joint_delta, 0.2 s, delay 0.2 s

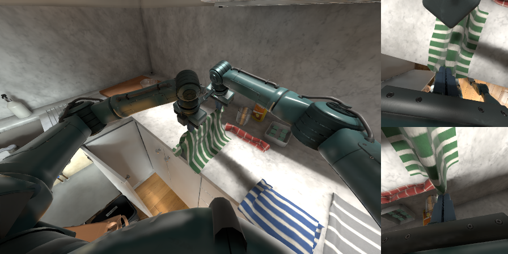R joints 86 0 -81 52 59 -83 -97, 652 -9 1093, 43 -9 -90, 50 85 15, 1. L joints 76 29 -70 107 65 -102 40, 478 94 1091, 28 2 -96, -48 -86 -16, 2. Torso joints 497. Base. Head 12 42. Camera 111 17 1432, 73 15 -67, 21 -98 0

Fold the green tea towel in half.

R539520533515518491501502 L620496446486558503498502 T498 B500500500 E501500
